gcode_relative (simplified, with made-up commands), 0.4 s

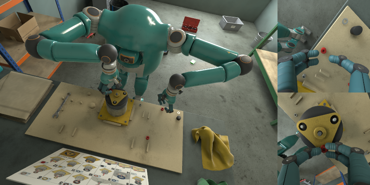R 372 -29 170, 0 0 -100, 83 -56 -1, 8, tips 0 -14 129, 12 11 131, -12 12 131. L 310 272 53, 0 0 -100, 81 59 0, 22, tips 0 20 129, 12 -19 131, -12 -19 131. Base. Camera 774 139 766, -59 -4 -81, -23 97 12

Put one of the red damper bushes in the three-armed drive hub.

T1 G91 G1 X-0.2 Y0.1 Z-4.5 A0.0 B0.0 C0.0 S0.0
T1 M100 (middle) 0.0 -1.1 -0.3
T2 G91 G1 X0.0 Y0.0 Z0.0 A0.0 B0.0 C0.0 S22.5
